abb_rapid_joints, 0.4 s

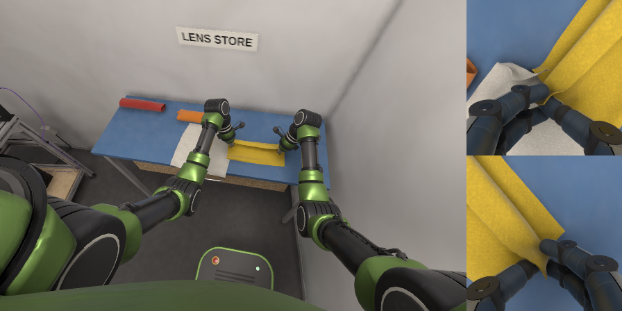R joints -5 24 77 23 -110 40, 642 -135 893, 38 0 -93, 78 -54 32, 0, tips 0 -5 146, 12 4 147, -12 4 148. L joints -7 25 77 23 -111 41, 641 123 897, 37 0 -93, -78 -53 -32, 0, tips 0 4 145, 12 -4 147, -12 0 146. Torso joints 680. Base. Camera 102 11 1670, 51 9 -86, 17 -99 0
T_ROB_R: MoveAbsJ [-5.2,24.2,76.9,22.8,-110.4,40.1], vmax, fine, tool0;
T_ROB_R: g_MoveTo 0.0;
T_ROB_R: Set_thumb [0.0,-4.9,145.9];
T_ROB_R: Set_index [11.5,4.0,147.3];
T_ROB_R: Set_middle [-11.5,3.7,147.7];
T_ROB_L: MoveAbsJ [-6.5,24.5,77.2,22.8,-110.9,41.2], vmax, fine, tool0;
T_ROB_L: g_MoveTo 0.0;
T_ROB_L: Set_thumb [0.0,3.7,144.6];
T_ROB_L: Set_index [11.5,-3.9,146.5];
T_ROB_L: Set_middle [-11.5,-0.4,145.9];
Set_torso [679.8];
Set_base [0.0,0.0,0.0];

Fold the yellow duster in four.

T_ROB_R: MoveAbsJ [-6.1,13.8,93.5,19.5,-107.8,35.9], vmax, fine, tool0;
T_ROB_R: Set_thumb [0.0,13.8,135.8];
T_ROB_R: Set_index [11.5,-11.8,139.7];
T_ROB_R: Set_middle [-11.5,-12.2,139.9];
T_ROB_L: MoveAbsJ [-8.0,14.0,94.8,19.4,-108.9,37.8], vmax, fine, tool0;
T_ROB_L: Set_thumb [0.0,-12.8,135.7];
T_ROB_L: Set_index [11.5,9.5,139.8];
T_ROB_L: Set_middle [-11.5,10.8,140.1];
Set_base [0.0,0.1,0.0];
